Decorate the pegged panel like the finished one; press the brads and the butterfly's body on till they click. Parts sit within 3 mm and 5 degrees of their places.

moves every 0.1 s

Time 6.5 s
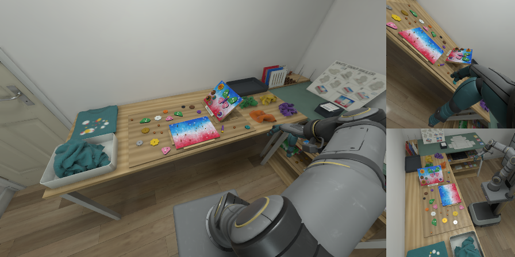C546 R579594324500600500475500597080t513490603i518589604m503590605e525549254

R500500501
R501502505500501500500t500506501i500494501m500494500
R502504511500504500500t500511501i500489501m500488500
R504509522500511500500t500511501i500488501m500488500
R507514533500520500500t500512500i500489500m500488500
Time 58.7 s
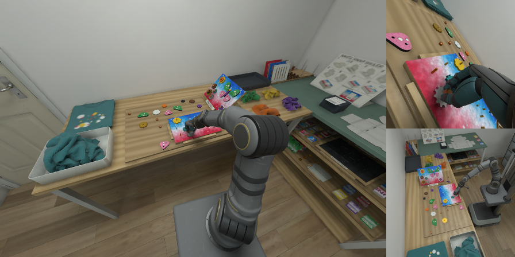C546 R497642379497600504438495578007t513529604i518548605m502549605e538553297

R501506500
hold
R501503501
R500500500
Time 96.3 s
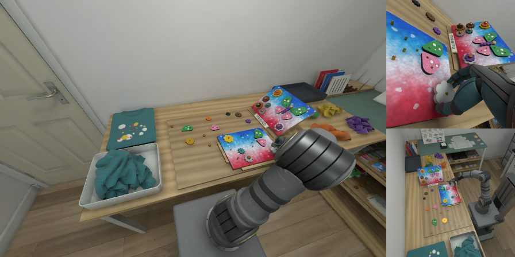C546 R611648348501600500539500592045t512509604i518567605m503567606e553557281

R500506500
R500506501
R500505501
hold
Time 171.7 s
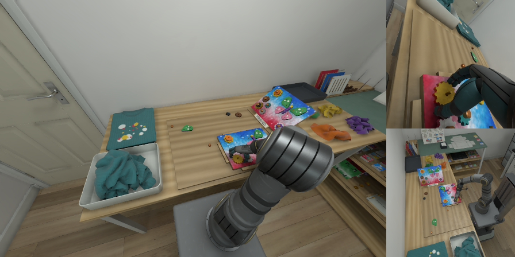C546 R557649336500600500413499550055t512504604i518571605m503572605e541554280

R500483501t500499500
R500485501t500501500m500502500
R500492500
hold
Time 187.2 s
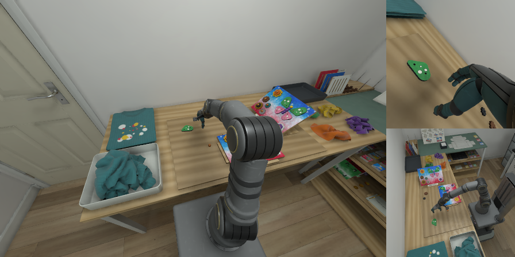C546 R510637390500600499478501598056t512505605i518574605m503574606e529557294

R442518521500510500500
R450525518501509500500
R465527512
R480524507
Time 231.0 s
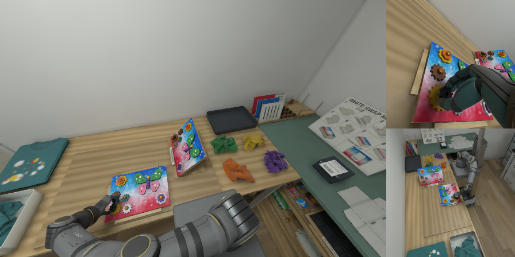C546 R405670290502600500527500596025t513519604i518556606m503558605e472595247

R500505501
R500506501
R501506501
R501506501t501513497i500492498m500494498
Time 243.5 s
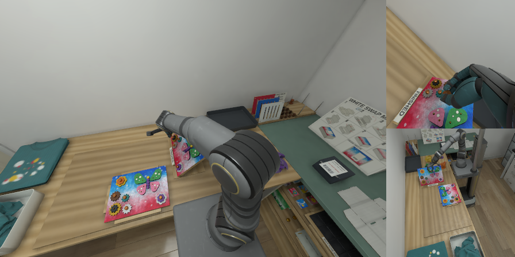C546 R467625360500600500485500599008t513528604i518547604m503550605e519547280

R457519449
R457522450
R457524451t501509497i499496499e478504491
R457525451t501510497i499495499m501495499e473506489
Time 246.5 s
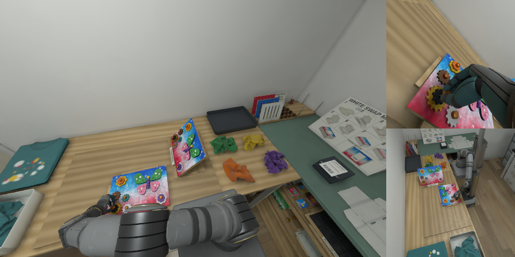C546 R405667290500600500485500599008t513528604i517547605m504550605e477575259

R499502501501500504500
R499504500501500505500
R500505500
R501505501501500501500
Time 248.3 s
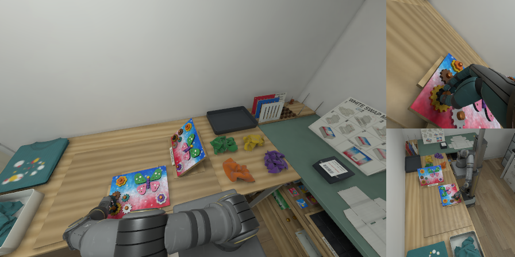C546 R405670290496600501485498599011t513526604i518548605m503552605e476577258

R500494501499500497500t500497500i500503500m500503500
R500493501498500496500t500496500i500506500m500504500
R500492501499500497500i500506500
R501493502
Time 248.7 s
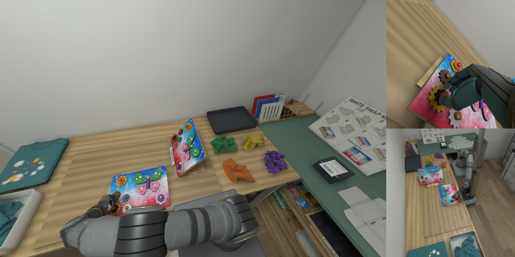C546 R405668290500600500485500599020t513523604i518554605m503556605e476577259

R501494504
R502496506i500501500
R502497507
R502498508
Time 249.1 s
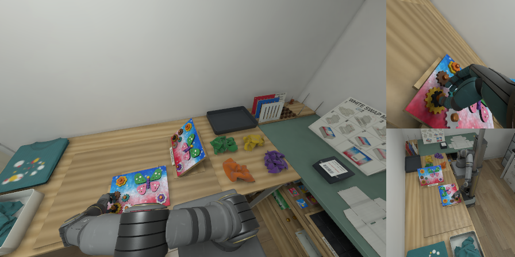C546 R405667291500600500485500599022t513522604i518556605m503557605e477576260

R502499508
R502499508
R501500507
R501501507
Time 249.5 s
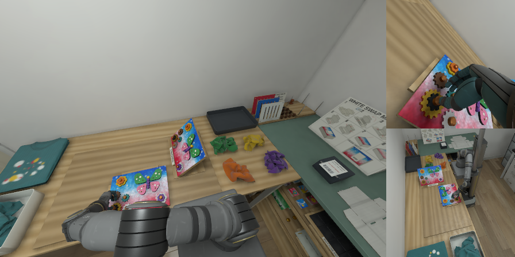C546 R405667293500600500485500599022t513522604i518556605m503557605e477575261

R501502505
R501503504
R501505502
R501506501
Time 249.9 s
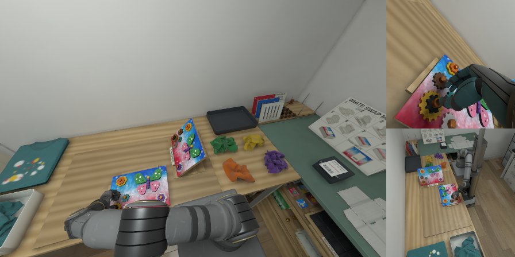C546 R405668295500600500485500599022t513522604i518556605m503557605e476576261

R501506501
R501507501
R501509501
R501511501
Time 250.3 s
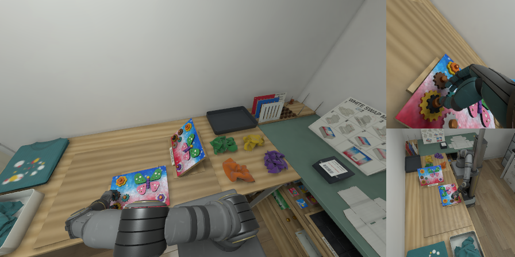C546 R405669295499600500485500599021t513523604i518556605m503557605e475576261

R501513501
R501515501
R502517502t501499501
R499501501500500500500t501498502
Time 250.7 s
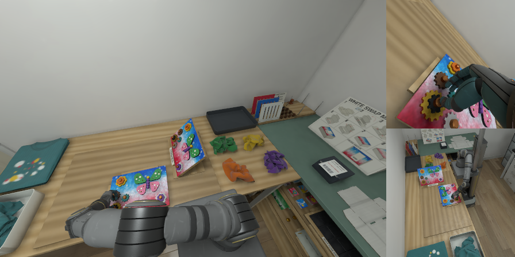C546 R404669295499600499485501599021t511523603i518556605m503557605e474577262

Rt502498502
hold
hold
Rt503499501
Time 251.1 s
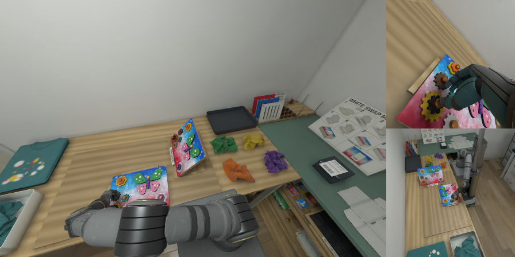C546 R404668295499600499485501599021t511522605i518556605m503557605e476576262

Rt504498501
R500502501
R500500501t505492500i500506500m500505500
R500497500t505485499i500511500m500511500
R501491500t505478498i500516500m500515500
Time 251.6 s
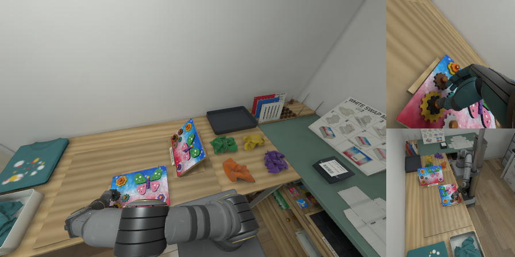C546 R404668295499600499485501599033t514516605i518562605m503562605e476576261

R502484500t501484499
R511474500t498495500
R523465498t497502500i500502500
R536457495
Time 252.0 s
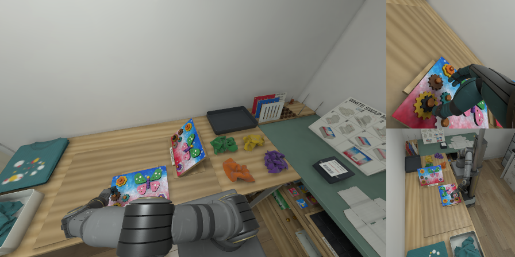C546 R408661294499600499485501599057t514503604i518573605m503572605e480570261

R545454493
R549453493t499501500
R549454493
R543461494
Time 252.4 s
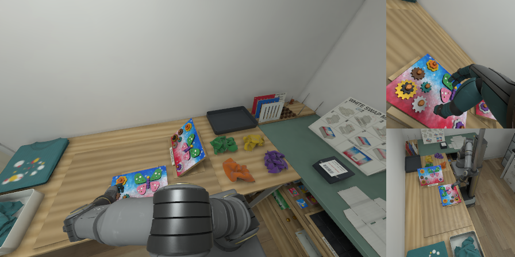C546 R421647292498600499485501599055t513505604i518573605m503573605e497556262

R533471496
R521482497
hold
hold
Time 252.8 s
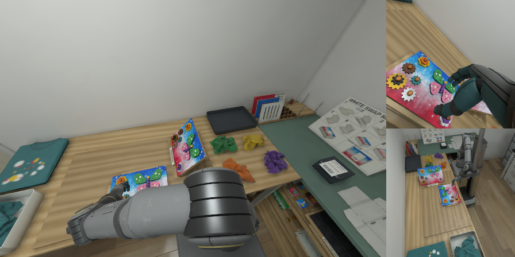C546 R432637290498600499485501599055t513506604i518573605m503573605e507550265

hold
hold
hold
hold
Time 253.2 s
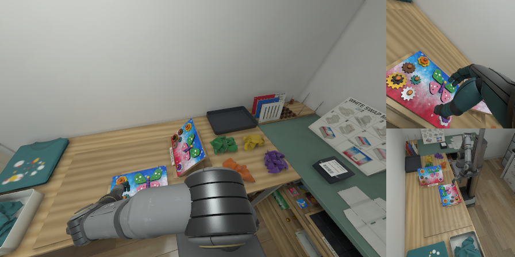C546 R432637290499600499485501599055t513506604i518573605m503573605e507550265

hold
hold
hold
hold
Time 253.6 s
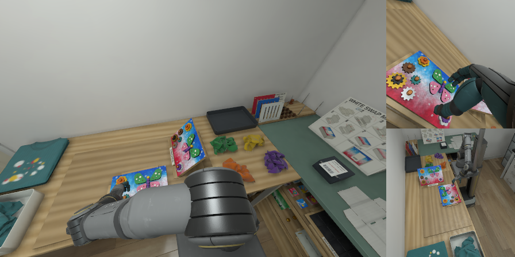C546 R432637290499600499485501599055t513506604i518573605m503573605e507550265

done
